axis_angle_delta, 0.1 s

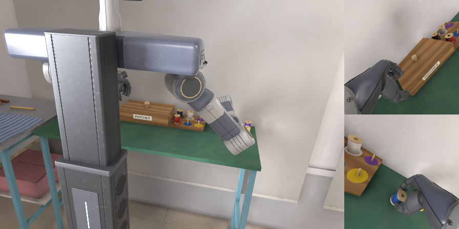R 614 -336 36, 14 -2 -99, 98 -16 14, 28, tips 15 24 124, 23 66 126, 6 66 126, -10 40 60, -21 40 55. L 562 212 163, 11 0 -99, -97 24 -10, 45, tips 15 -16 125, 20 -77 125, 4 -76 125, -12 -77 121, -27 -79 109. Base. Camera -645 -347 631, 89 21 -40, 24 -97 4

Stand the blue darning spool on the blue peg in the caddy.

right position: 0.0 0.0 0.0; gripper: 1.3; thumb: 0.1 0.8 -0.1; index: -0.1 -0.4 -0.1; middle: 0.0 -0.5 -0.1; ring: 0.0 0.1 -0.3; little: 0.0 0.0 -0.2
left position: 0.0 0.0 0.0; gripper: 4.5; thumb: 0.0 0.0 0.0; index: 0.0 0.0 0.0; middle: 0.0 0.0 0.0; little: 0.0 0.1 0.0
